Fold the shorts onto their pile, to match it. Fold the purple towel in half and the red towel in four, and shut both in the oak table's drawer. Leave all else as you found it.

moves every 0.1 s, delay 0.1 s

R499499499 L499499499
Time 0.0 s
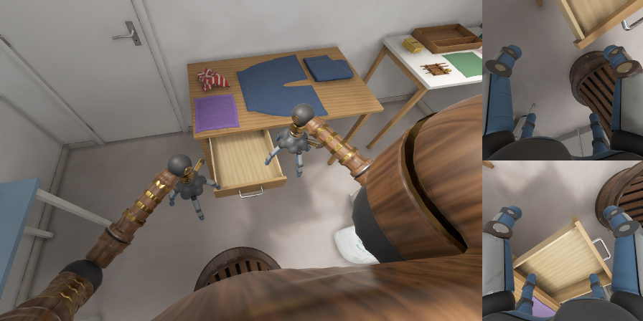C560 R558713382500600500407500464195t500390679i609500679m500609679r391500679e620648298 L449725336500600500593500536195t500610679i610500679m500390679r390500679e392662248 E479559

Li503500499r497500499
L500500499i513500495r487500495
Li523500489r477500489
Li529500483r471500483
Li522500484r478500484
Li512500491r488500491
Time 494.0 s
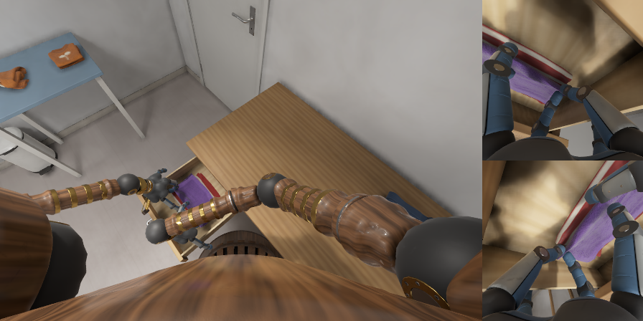C563 R452749291528593524580464548001t500494680i616500677m500514678r384500677e529655300 L415749333529593525417537458001t500507679i615500677m500486679r384500677e343612262 E500563

R499498498t500485500i520500488m500507501r474500483 L499498497t500514500i522500487m500493500r477500486
R499498497t500486500i516500489m500509502r479500485 L499498497t500514501i520500486m500490501r483500489
R499498497t500490501i514500490m500509503 L498498497t500511501i514500489r487500490
R498498497t500497500i510500492m500504501r495500496 L497498497t500503500m500496501r491500493
R497498497m500501500 L497497497i504500497
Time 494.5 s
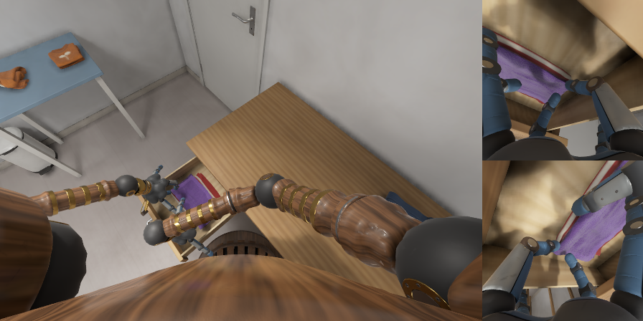C563 R451749290529593525580463548023t500478679i640500663m500521679r355500659e527655300 L414749332529592525417537458023t500522679i642500660m500479678r360500662e342611261 E500563

R497497496 L498497496
R498496496m500501500 L498496496t500501500m500499500
R498494496499500501500 L498493496499501501500t500501500
R498491497498500502500t500499500m500502500 L498490496t500502500
R498486497498500502500m500501500 L499486497498500502500m500499500
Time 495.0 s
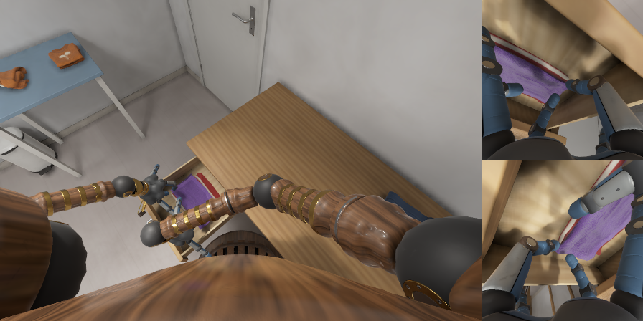C563 R449747289528593524580463548025t500478679i646500658m500523679r354500657e526655300 L413747331528593524417536458026t500523679i646500657m500477679r354500657e341609261 E500563

R499482497498500503500t500498500m500502500 L498482497497500504500m500498500
R500477498497500504500t500498500e511498510 L500477498496500505500t500501500
R501473500496500505500e513498512 L502472500496500505500
R503470502495500505500e516498512 L503469502496500505500
R505469503495500505500e517499510 L505469503495500505500
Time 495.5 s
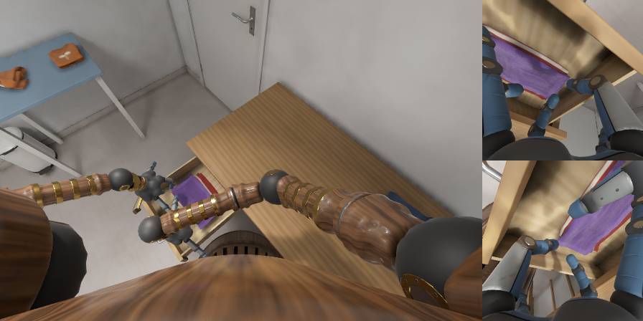C563 R448736288521596519582472550030t500475679i646500658m500525679r354500657e532654304 L412736330522596519414528457029t500525679i646500657m500475679r354500657e339601263 E500563

R506471504496500504500e515498509 L506472503496500505500
R507476504497500503500e512498507 L507475504497500504500
R506482504498500502500e510499506 L507481504497500502500
R505488503499500501500e507499504 L505487504498500502500
R504494502e503499502 L504494502
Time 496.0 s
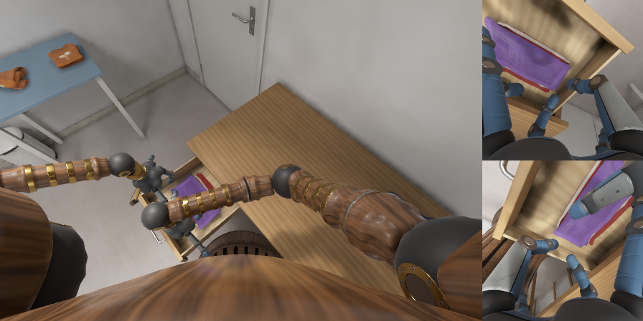C563 R450722290514598512584482552030t500475679i646500658m500525679r354500657e541654308 L414722332514598512413519455030t500525679i646500657m500475679r354500657e337592272 E500563

Re500499501
hold
R501499499500500500500
R501499499
B500500506
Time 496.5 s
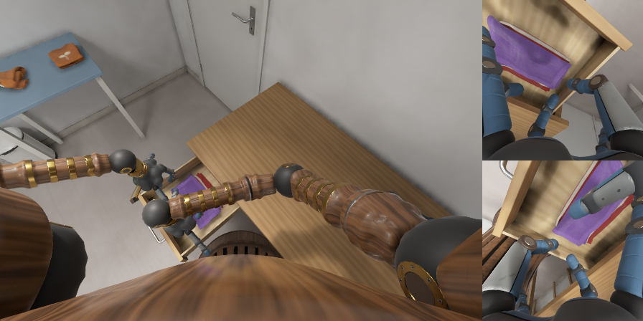C563 R451721291513598512584482552030t500475679i646500658m500525679r354500657e542654308 L415721333514598512413517455030t500525679i646500657m500475679r354500657e338591273 E500563

B500500518
B500500531
L500499498 B500500542
B500500552
B500500561
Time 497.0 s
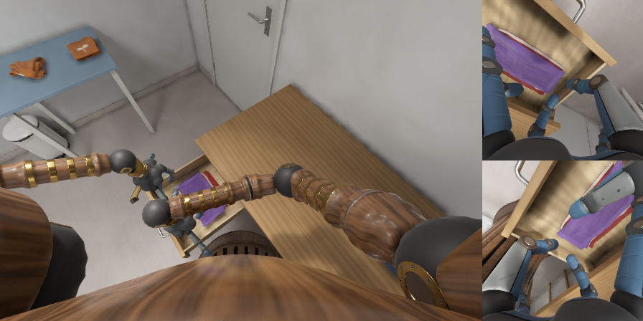C563 R451721290513598512584483552030t500475679i646500658m500525679r354500657e542654308 L414721332513598512413517455030t500525679i646500657m500475679r354500657e337591273 E500563

B500500568
B500500572
B500500574
B500500575
B500500573
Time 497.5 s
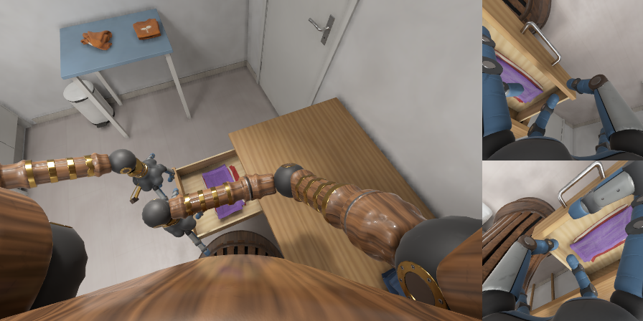C563 R451721290513598512584482552030t500475679i646500658m500525679r354500657e542654308 L414721332514598512413517455030t500525679i646500657m500475679r354500657e338591273 E500563

B500500569
B500500562
B500500554
B500500544
B500500533
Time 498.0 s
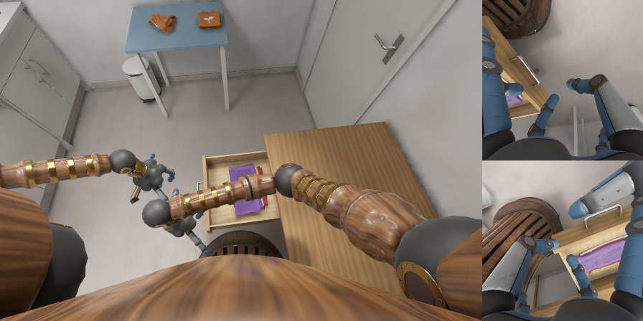C563 R451721291514598512584482552030t500475679i646500658m500525679r354500657e543654308 L415721333514598512413518455030t500525679i646500657m500475679r354500657e338591273 E500563

B500500521
hold
hold
hold
L501499499
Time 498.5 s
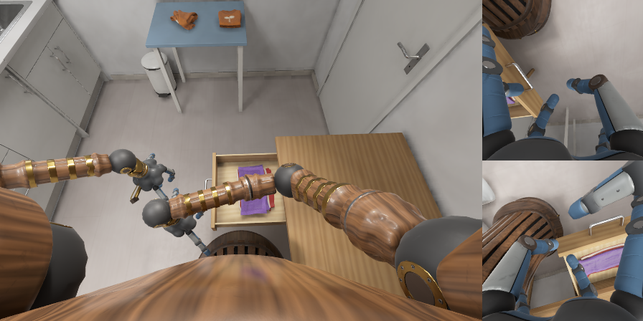C563 R451721291513598512584482552030t500475679i646500658m500525679r354500657e543654308 L415721333514598512413518455030t500525679i646500657m500475679r354500657e338591273 E500563

hold
hold
R506497499t500499500m500501500 L500499500500501499500t500498500m500501500
R512493500499500501500 L500500500501502498500t500497499i499500501m500506498r502500501
R519490500 L500500501501502497500t500499500i499500500m500502500r501500500e498500494
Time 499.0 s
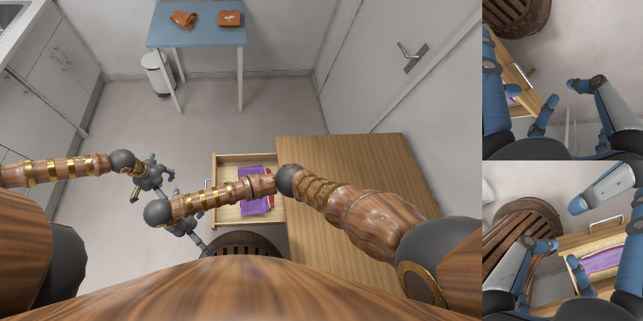C563 R453720291513598512584483552031t500475679i646500658m500525679r354500657e543654308 L414721333515598512412518456028t500524679i646500657m500476679r354500658e338591273 E500563

R524488501499500501500 L500500501501503495500t500498500m500503499e498502490
R527486502499500502500 L499502501502504494500t500493497i498500502m500509495r503500503e498501490
R529485503498500502500 L499503501502504494500t500501500i503500497m501500500r499500499e498501490
R531486504498500501500 L499503501502504494500t500497498i503500497m500506498r502500502e499502492
R532487505498500501500t500498500m500502500 L500503501502505494500t500502502i504500496m500496503r497500498e499502493
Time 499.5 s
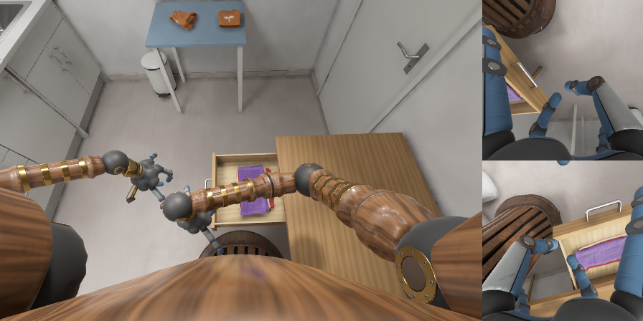C563 R466713292509599509584488553032t500474679i646500658m500526679r354500657e558656309 L414723334525596513412528462018t500520677i642500661m500482676r356500659e336592269 E500563

R531488505 L500503500502505493500t500498502m500500503e500504493
R531488506498500500500e530493507 L501503499502504493500m500500503e499504492
R531489508e531491507 L502504499502503493500t500496501m500503501e500508489
R531489509499499500500e531490506 L503506499502504492500t500495498i504500496m500507497r501500501e502516484
R531489510499499500500e532489506 L504507499502504491500t500498499i505500495m500502499e503520481
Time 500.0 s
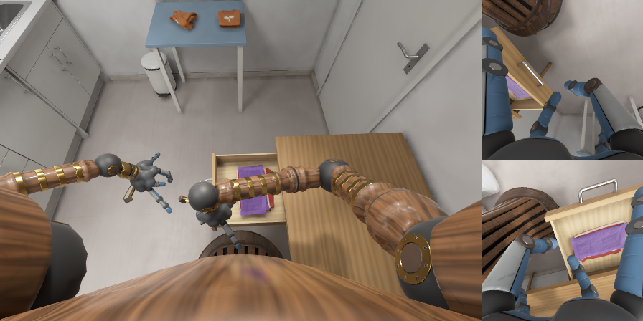C563 R482707295506600506584491553036t500472679i646500658m500528679r354500657e577653312 L415725334539591514414541470014t500517679i641500662m500483679r354500657e336594263 E500563

R531490511499499500500e533488505 L506507499503504492500i505500496e504519486
R532490512499499500500e533487504 L507508499503503492500t500501501
R531491512498499501500e534486504 L508509499502503492500t500500501m500499501
R531491512e534485502 L509509499502504492500i504500496
R531491512499499500500e533484500 L509508499502504492500
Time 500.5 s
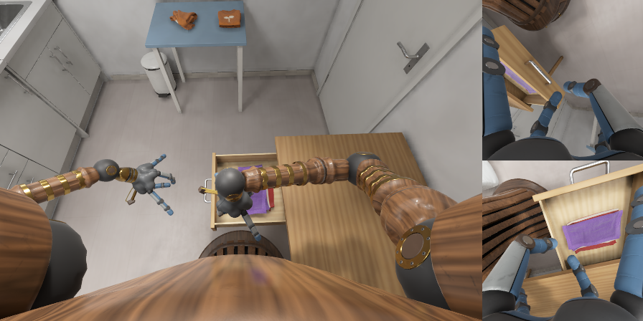C563 R499701302504600504583495555036t500472679i646500658m500528679r354500657e596645314 L418729334553583514420555478012t500516679i644500660m500484679r354500658e338604256 E500563

R531492511499498500500e533483498 L509509499502504492500
R531493511499499501500t500498500m500502500e534482497 L508509499502504492500t500497500i503500497m500503500
R531493511499499501500 L508509499502504492500t500497499i503500497m500504498
R532494511499498500500 L509509499502503493500t500493496i500500499m500511494r503500502
R531494512499498500500 L509509499501502493500t500498499i503500497m500503499r500500499
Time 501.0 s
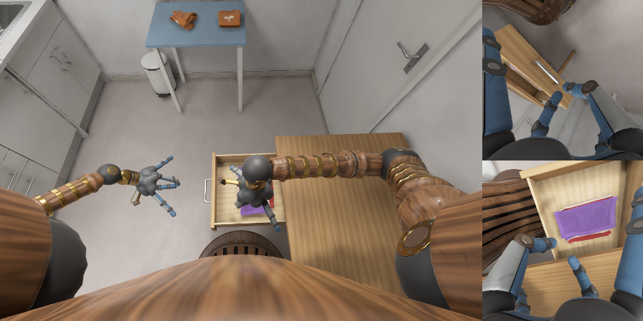C563 R515697309502600503581497558039t500471679i646500658m500529679r354500657e616636313 L423735334567573512428568486006t500513678i642500661m500487678r354500658e344618249 E500563

R531494512499498500500 L509510499500502493500t500495497i502500498m500507496r501500501
R532494512499498500500e531477492 L510510499501503494500t500491495i499500500m500512493r507500505
R531494512499498500500e531476492 L510510499501503494500t500489494i496500503m500515490r508500506
R531494513500498500500e529477490 L510511499501502494500t500493496i493500505m500510494r508500506
R532495512500498501500e528477486 L511510499500502494500t500505503i510500492m500494504r492500494
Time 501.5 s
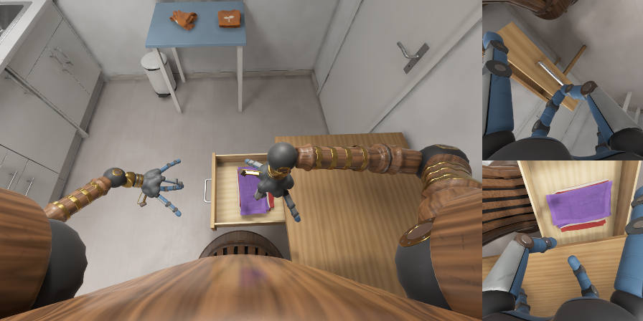C563 R532694316501600501579498561040t500470679i646500658m500529679r354500657e633624308 L428740334576564509437577491000t500508676i633500668m500493675r363500664e352630247 E500563

R532495511499498501500 L511509498500503493500t500504501m500496502r493500495
R532496511499498500500 L511510498501503493500t500502501i510500492m500498501r500501500
R532496511500498500500 L511510499501503494500t500502501i505500496m500496502r497500497
R532497509500498500500 L511508499500502494500t500501502i504500496m500498502
R532497508500498500500e522477482 L512507498500502495500t500499499i502500498m500501499r497500497e512511509
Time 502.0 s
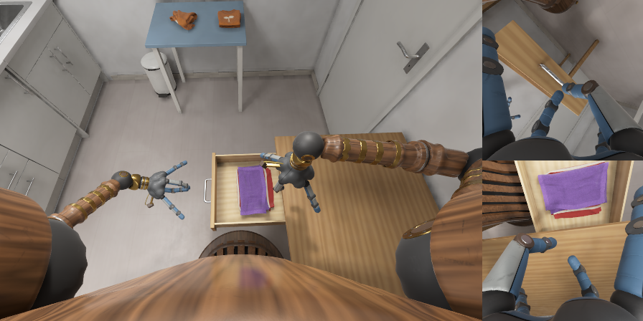C563 R549692322500600501576499565040t500470679i646500658m500529679r354500657e648612299 L434745333584553506447585495004t500512678i643500660m500489678r357500660e360641249 E500563

R533497507499498500500e521476481 L512507498501502496500t500499500i502500498m500500501r498500499e510510508
R533498507e520478480 L512506499501501497500e510509506
R533498506500499500500e518480479 L512506499501500498500m500499501
R533498506500498500500e516480480 L512505499501500498500
R533498506500498500500e515480480 L512505499500500498500
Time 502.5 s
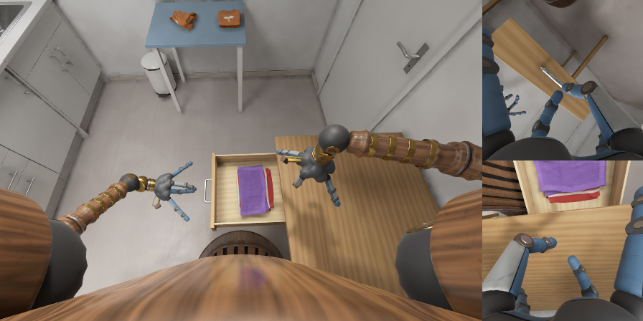C563 R567691327500600500574500567040t500470679i646500658m500529679r354500657e659600287 L440749333588547505453588497004t500512678i645500658m500488679r354500657e366646252 E500563

R533498506501498500500e513481480 L513505499500500498500
R532499505500498500500e512483480 L513505499501500498500
R530499504500498500500e510484482 L512504499501500498500
R527498503e507486485 L510503499500500498500
R520499502e505490489 L508502499
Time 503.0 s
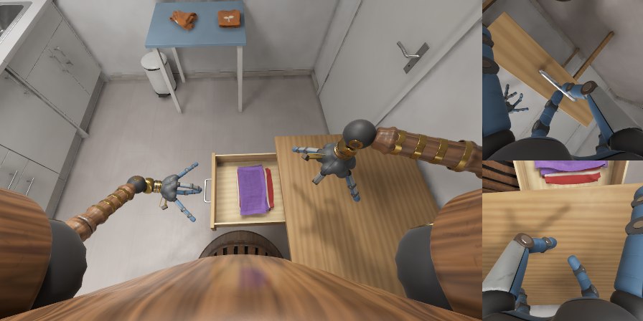C563 R584690330500600500571500570040t500470679i646500658m500529679r354500657e667590276 L447752333590543505457590497004t500512679i646500658m500488679r354500657e371651253 E500563

R514499501500499500500 L506501499501500499500
R507499500 L503500499
R502500500 L501500499500500500500
hold
hold
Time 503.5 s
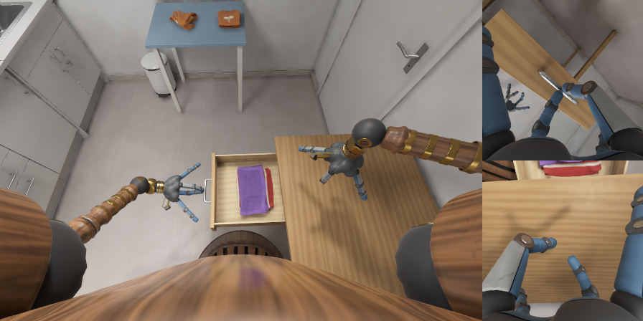C563 R590691331499600500571500571040t500470679i646500658m500529679r354500657e669586272 L449752333590542505458591498004t500512679i646500658m500488679r354500657e373652254 E500563

hold
L499499499
R499499498 L498499499
hold
R499499499
hold
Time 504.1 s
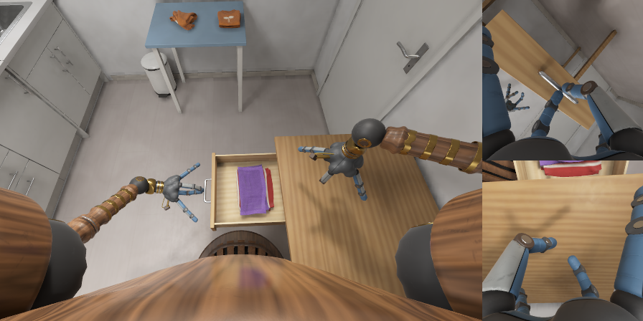C563 R589690331500600500571500571040t500470679i646500658m500529679r354500657e669586272 L449752333590542505458591498004t500512679i646500658m500488679r354500657e373652254 E500563

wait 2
L502500499
L505500499
L508499499
L510500500
L510500500
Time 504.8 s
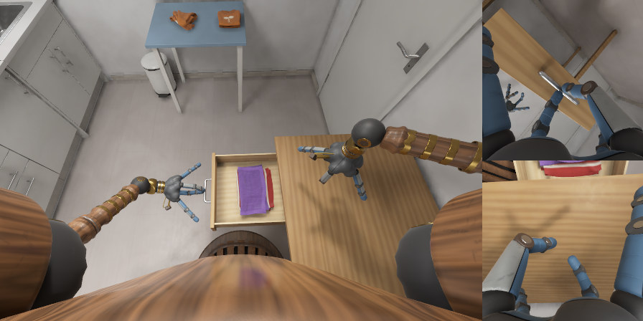C563 R589690331500600500571500571040t500470679i646500658m500529679r354500657e669586272 L451752333590542505458591498004t500512679i646500658m500488678r354500657e373652253 E500563

L512500499
L515501499
L518501500t500496498i498500502m500502499r503500502
L521501500t500495497i493500506m500503498r506500505e504503505
L525501500i492500506m500503499r508500506e505504506
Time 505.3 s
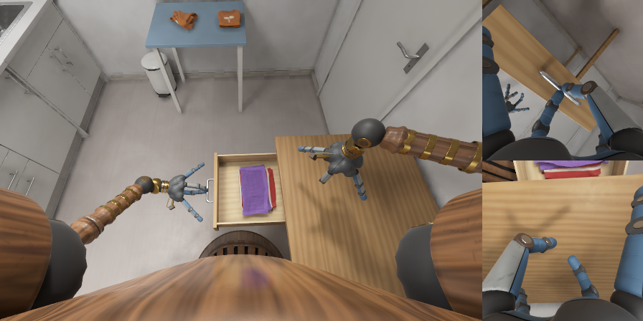C563 R589690331500600500571500571040t500470679i646500658m500529679r354500657e669587272 L456752333590542505458591498001t500512678i645500658m500491676r355500658e375653253 E500563

L529501500t500496498i493500506r507500506e508506505
L532501500i494500505r507500505e510507505
L533501500e510507505
L534501500i500500499e511507506
L534501500e512507507
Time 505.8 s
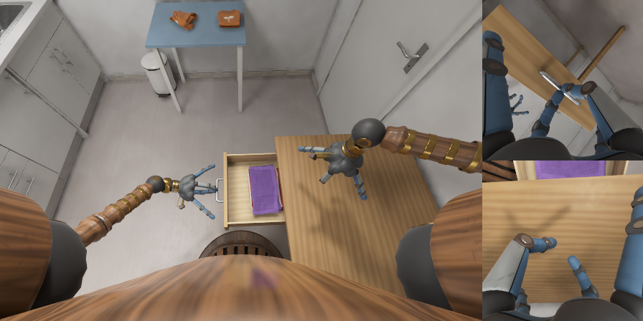C563 R589690331500600500571500571040t500470679i646500658m500529679r354500657e669586272 L469752334591542505458591498000t500511678i635500667m501491676r366500667e377655255 E500563

L534501500i501500499e512507507
L535501500i498500502r500500501e513508507
L535501499r501500501e513508507
L535501499i497500502e514507508
L534502500r501500500e515507509
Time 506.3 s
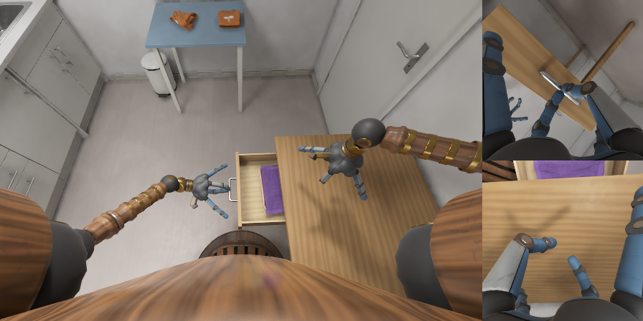C563 R589690331500600500571500571040t500470679i646500658m500529679r354500657e669586272 L485752335591542505458591498000t500511678i635500667m500492676r366500667e383658258 E500563

L534502500r501500500
L534501499i499500500m499503499
L534501499
L534501500
L534501500i500500501r500500501
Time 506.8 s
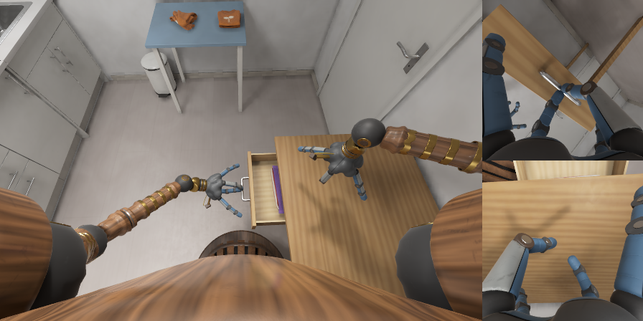C563 R589690331500600500571500571040t500470679i646500658m500529679r354500657e668586272 L501752335591542505458591498000t500511678i632500668m500491676r369500668e389662262 E500563

L532501499e516506510
L531501499i499500501r501500501e515505510
L529501499i500500499r501500500
L526501499
L523501499i499500500
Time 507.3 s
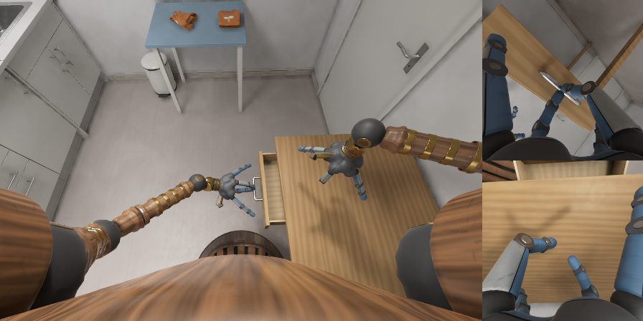C563 R589690331500600500571500571040t500470679i646500658m500529679r354500657e668586272 L516752336591542505458591498000t500511678i631500669m500491676r369500669e397665266 E500563

L519501499
L515501498
L510501498
hold
hold
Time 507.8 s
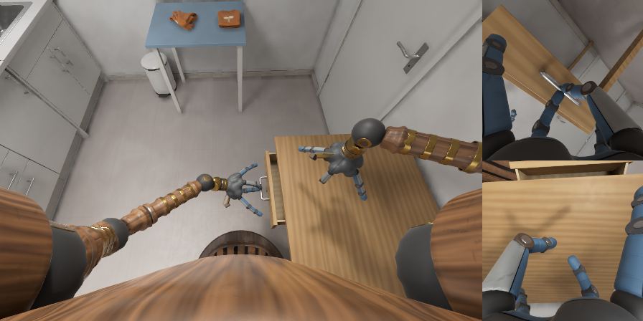C563 R589690331500600500571500571040t500470679i646500658m500529679r354500657e668586272 L524752336590542505458591498000t500511678i631500669m500491676r369500668e401666267 E500563

hold
L505502498m500503499r501500501
L507502499
L508502499
L508502499
L509502498
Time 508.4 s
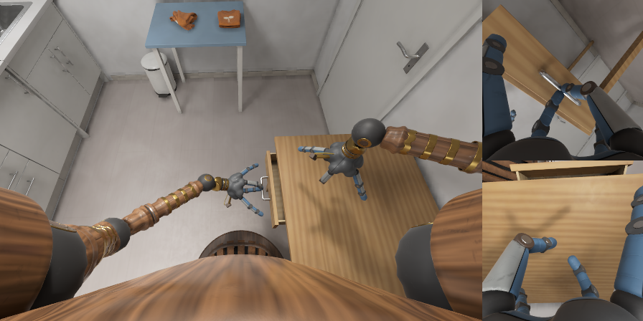C563 R589690331500600500571500571040t500470679i646500658m500529679r354500657e668586272 L525752336591542505458591498000t500510678i631500669m500491676r369500669e402666268 E500563

L509503498
L509503498
L509503498i499500501
L509503498t500498499
L509503499m501504498
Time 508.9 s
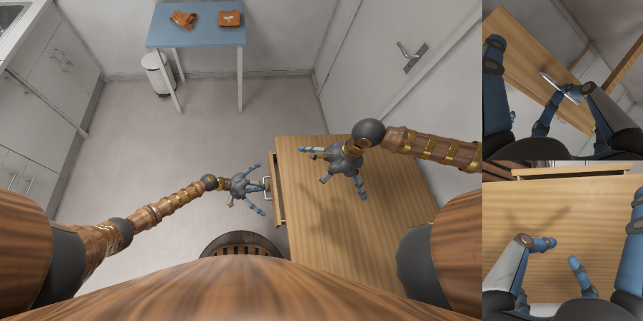C563 R589690331500600500571500571040t500470679i646500658m500529679r354500657e668586272 L528752336591542505458591498000t500510678i630500669m500491677r370500669e404667268 E500563

L509503499
L508503498
L508503498i501500500m500504498
L509503498i501500499e506501506
L509503498t500499499i501500499r499500499
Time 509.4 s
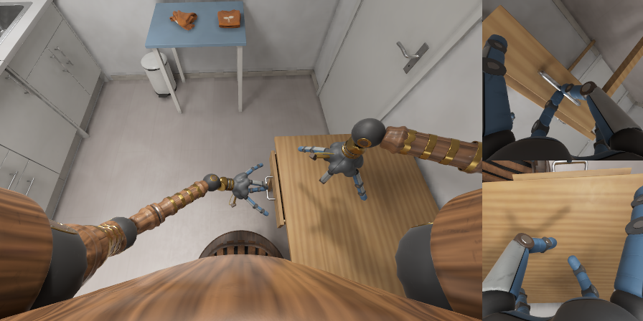C563 R589690331500600500571500571040t500470679i646500658m500529679r354500657e668586272 L531752337591542505458591498000t500509677i630500669m500490676r370500669e407668269 E500563

L508503499i502500499r498500499
L508503498i503500498r498500498
L508503498r498500499
L509503499i501500499m501505498r498500499
L509503498
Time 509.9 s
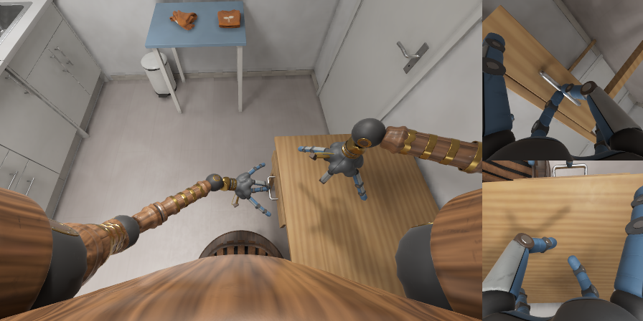C563 R589690331500600500571500571040t500470679i646500658m500529679r354500657e668586272 L534752337591542505458591498000t500509677i633500668m500490676r368500668e408668270 E500563

L509503498t500499500i501500499
L509502498
L508503498r500500499
L508503498
L508502498
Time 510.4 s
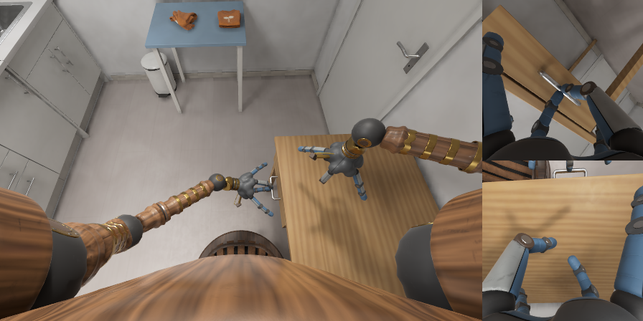C563 R589690331500600500571500571040t500470679i646500658m500529679r354500657e668586272 L538752337591542505458591498000t500509677i634500667m500490676r366500667e411669270 E500563

L509503498
L509503498
L508503498
L508503498
L509503498r500500501
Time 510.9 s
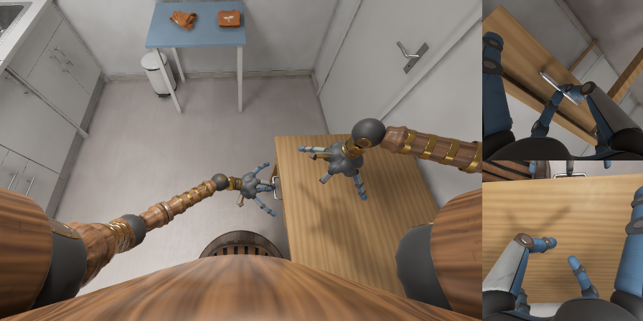C563 R589690331500600500571500571040t500470679i646500658m500529679r354500657e668586272 L541752337591542505458591498000t500509677i634500667m500490676r366500666e413669271 E500563

L509503498
L509503498t500498499m499504499
L510503498
L499500499500500500500
hold
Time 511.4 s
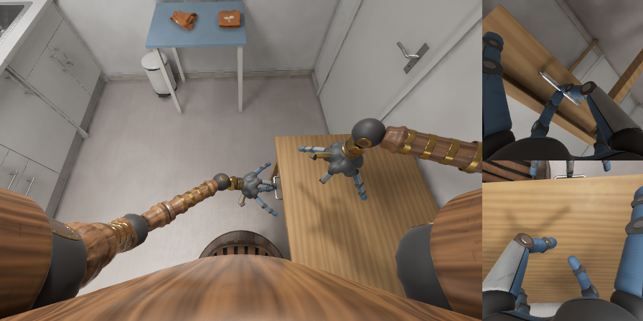C563 R589690331500600500571500571040t500470679i646500658m500529679r354500657e669586272 L542752338591542505458591498000t500510677i634500667m501491676r366500667e415669272 E500563

Lr499500499
hold
hold
hold
L502500499m500502499
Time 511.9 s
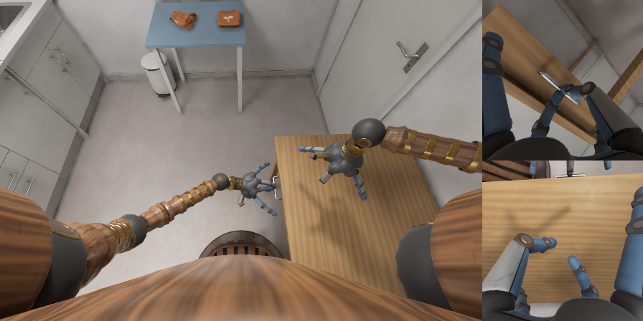C563 R589690331500600500571500571040t500470679i646500658m500529679r354500657e668586272 L541752337591542505458591498000t500509677i634500667m501491676r365500666e413669271 E500563

L501499499t500499500m500501500
L500499498t500501500m500499500
L498499498m500499500
L494498498t500501500m500498500
L488496499m500499500
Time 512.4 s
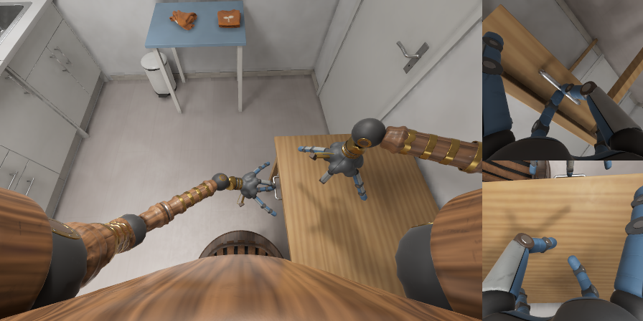C563 R589690331499600500571500571040t500470679i646500658m500529679r354500657e668586272 L541752337591542505458591498000t500510677i634500667m501490676r365500666e412669271 E500563

L480493499t500507500i505500497m500493501r496500497
L474492499500501500500t500506501i508500494m499494502r493500494
L468489500500501502500t500510501i509500493m499489502r492500493
L463486500500500504500t500505501m499494501r493500495e462483507
L460484500499500505500t500508501i504500496m500491501e457478511
